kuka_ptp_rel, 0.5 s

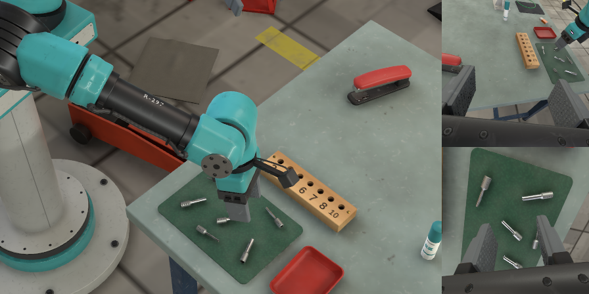R joints -9 60 60 148 -55 8, 793 -67 85, 23 -7 -97, 26 -96 13, 52. L joints 17 18 117 110 34 29, 595 279 230, 84 -42 -33, -44 -90 3, 94. Camera 1200 -716 1190, -36 51 -78, 82 57 0

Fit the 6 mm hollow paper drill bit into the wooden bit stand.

R: PTP_REL {A1 -0.47, A2 10.36, A3 -17.66, A4 7.55, A5 -19.86, A6 -31.84}
R: GRIP(26.3)
